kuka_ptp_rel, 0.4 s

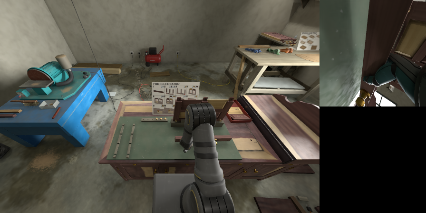R joints -6 47 -5 129 52 -53 -75, 427 -139 71, -3 -83 -56, 99 4 -12, 18, tips 16 24 105, 19 55 103, 3 54 103. Torso joints 581. Base. Head 0 45. Camera 22 159 806, 71 0 -71, 0 -100 0

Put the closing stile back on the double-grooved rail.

PTP_REL {A1 -0.43, A2 -20.42, A3 -0.78, A4 0.80, A5 14.94, A6 8.85, A7 -23.83}
GRIP(3.1)
